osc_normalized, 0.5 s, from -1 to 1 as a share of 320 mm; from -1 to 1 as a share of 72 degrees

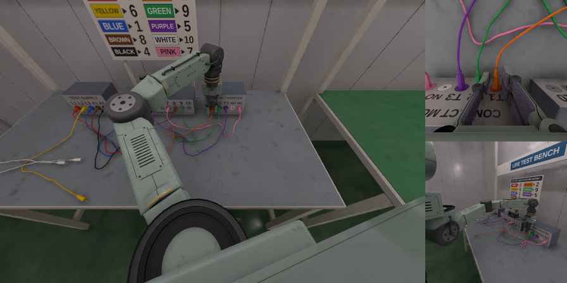R 773 -198 61, -3 1 -100, 30 95 0, 23. Base. Head -18 52. Camera 228 -23 524, 59 -19 -79, -31 -95 0

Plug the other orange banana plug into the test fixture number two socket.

[-0.045, 0.019, 0.061, -0.003, -0.008, -0.021, 0.40, 0.000, 0.000, 0.000, 0.000, 0.000]
